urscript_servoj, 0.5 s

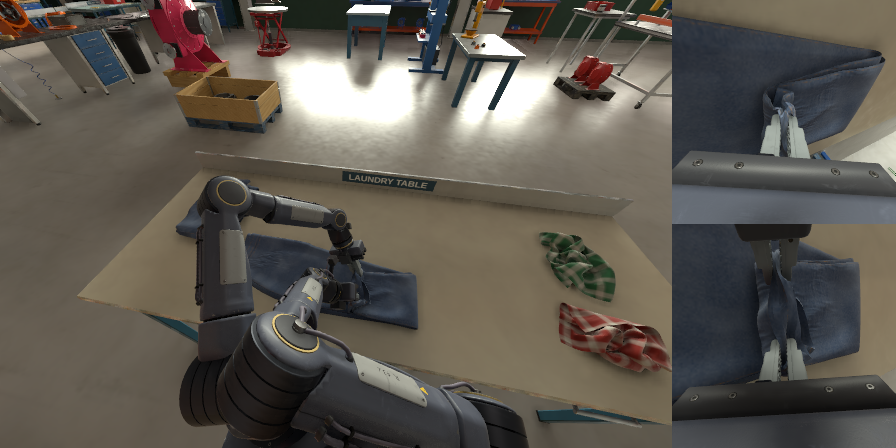R joints -87 80 -43 104 6 41 47, 355 19 877, 31 -49 -82, 0 -86 51, 7. L joints 14 62 32 91 -25 50 24, 445 20 878, -28 -45 -85, 0 -88 47, 7. Torso joints 571. Base. Head 11 49. Camera 49 18 1582, 65 13 -75, 20 -98 0
servoj([-1.5193, 1.3942, -0.7575, 1.8114, 0.0980, 0.7149, 0.8237]) # right
rq_move(239) # right
servoj([0.2469, 1.0845, 0.5619, 1.5905, -0.4339, 0.8757, 0.4201]) # left
rq_move(238) # left
set_torso([0.571])
set_base([0.000, 0.000, 0.0000])
set_head([0.1997, 0.8507])

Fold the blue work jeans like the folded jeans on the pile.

servoj([-1.5125, 1.4304, -0.7466, 1.7857, 0.0997, 0.7241, 0.8336]) # right
rq_move(244) # right
servoj([0.2819, 1.1108, 0.5701, 1.5892, -0.4317, 0.8516, 0.3767]) # left
rq_move(242) # left
set_base([0.000, 0.000, -0.0001])
